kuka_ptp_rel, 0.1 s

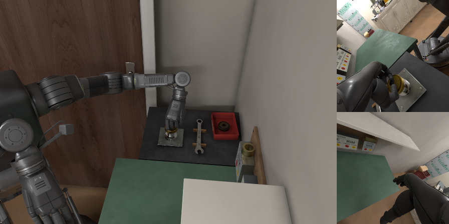R joints 117 6 -88 95 -100 91 -92, 427 83 378, 0 0 -100, 100 0 0, 96, tips 15 -12 123, 21 106 124, 4 106 125, -13 107 122, -28 104 102. L joints -43 49 67 74 94 -104 -100, 96 644 74, 0 0 -100, -60 80 0, 4, tips 18 -33 106, 18 -60 108, 6 -45 63, -10 -43 56, -22 -42 51. Torso joints 364. Base. Camera 884 70 1059, -60 43 -68, 57 82 0

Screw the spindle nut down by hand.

R: PTP_REL {A1 0.01, A2 0.02, A3 0.01, A4 0.05, A5 0.00, A6 0.01, A7 0.03}
L: PTP_REL {A1 -2.17, A2 3.96, A3 -4.01, A4 -1.60, A5 1.66, A6 -1.52, A7 -9.54}
L: GRIP(0.0)
